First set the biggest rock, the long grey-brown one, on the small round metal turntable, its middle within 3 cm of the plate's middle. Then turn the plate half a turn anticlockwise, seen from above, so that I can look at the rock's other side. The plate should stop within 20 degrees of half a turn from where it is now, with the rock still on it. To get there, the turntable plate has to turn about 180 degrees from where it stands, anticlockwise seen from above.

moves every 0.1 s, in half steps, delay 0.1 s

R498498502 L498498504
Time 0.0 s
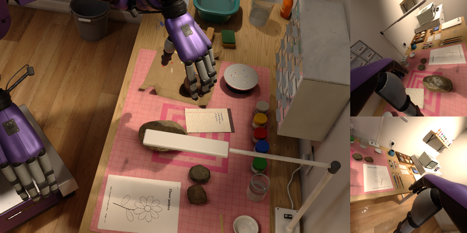C552 R402792425500600500560500420168t526482716i537682718m507683719r478684713l451681680e286722378 L519784521500600501440500580168t526519716i537318718m507317719r478316713l451319680e471785639

Ri499500500m500497500
Ri496500500m500466497r500482502l500496502
Ri493500499m501423474r501428488l503461511
Ri492500499m503406433r503397448l510407492
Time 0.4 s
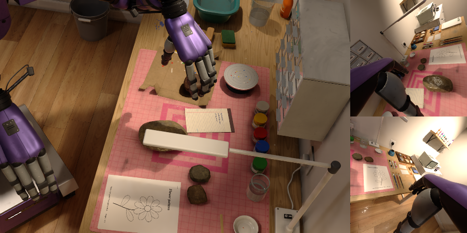C552 R402792425500600500560500420164t526482716i534682718m507661718r478672714l451677682e286722378 L519784521500600501440500580168t526519716i537318718m507317719r478316713l451319680e471785640

Ri494501499m503432425r504413407l513394444
Rm503472447r504460420l509433421
Rl502481438
Rm501498489l500501476
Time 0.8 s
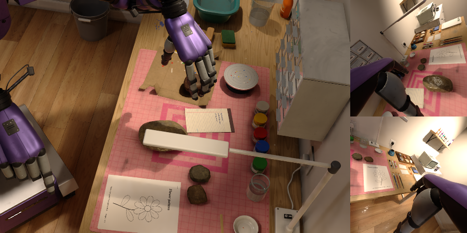C552 R402792425500600500559500419123t526481716i527683717m510577642r482570628l463566633e286722378 L519784521500600501440500580168t526519716i537318718m507317719r478316713l451319680e471785640

Rm500500492r500500497l500503492
R502500506498496500500t500505501i499487502r500501497l501502494 L498500502
R513506523494484498500t500512501i499481502 L498506498500506500500
R526514541488472495500t500512501i500483501 L498510494500510500500
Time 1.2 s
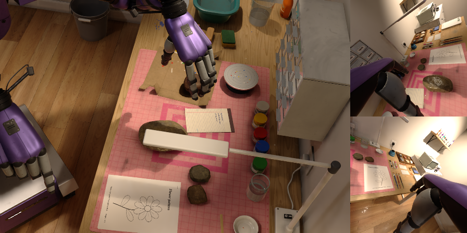C552 R403792425500600499561499421115t526484717i526675719m511576630r483570616l462569605e286722378 L519784521500600501440500580168t526519716i537318718m507317719r478316713l451319680e471785640

R539520558482460495500t500513500i500494500 L498514492498512500500
R547522567478452493500t500505501i500495501m500500499e523508513 L498514492498514500500
R550524573476448491500t500502500i500499500m500499500e519508511 L498516494498516500500
R550526575476446491500t500504500i500496500m500500499e518516509 L496518492498518500500
